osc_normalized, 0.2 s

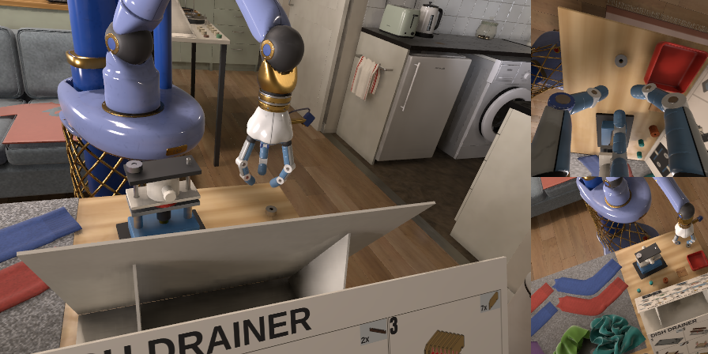R 529 64 905, 0 -1 -100, 78 -63 0, 36, tips 0 -26 146, 23 13 147, -22 13 146. Base. Camera 980 -381 1285, -61 61 -52, 65 75 12

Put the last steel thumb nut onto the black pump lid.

[0.035, 0.139, -0.168, 0.002, -0.003, 0.447, 0.49, 0.000, 0.000, 0.000, 0.000, 0.000, 0.000, 0.000, 0.000, 0.000, 0.000, 0.000, 0.000]
